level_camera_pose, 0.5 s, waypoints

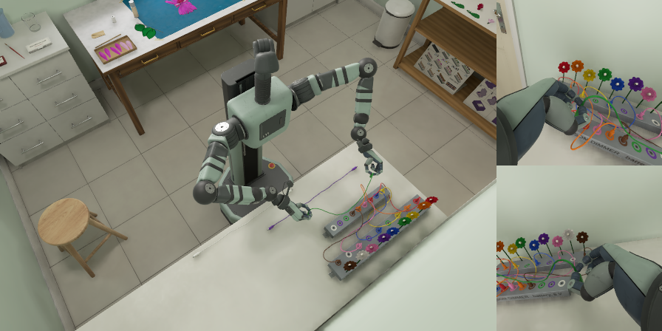R 232 1397 581, 84 50 21, 25 -1 -97, 0, tips 15 30 90, 16 44 92, 6 37 55, -8 36 49. L 526 1400 756, -23 50 -84, -97 0 26, 0, tips 14 -31 90, 16 -45 92, 5 -37 55, -9 -35 49. Base. Camera 1570, -2 86 50, 100 3 0
R558849395584550521525499403000t500500500i500500500m500500500r500500500 L632850439477550416403500526000t500500500i500500500m500500500r500500500 B500500500

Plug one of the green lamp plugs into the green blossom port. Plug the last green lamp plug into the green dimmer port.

R561851393583550524529499404001t501504498i501497498 L635852432483550415402498519000t501498499i501504498m500500499
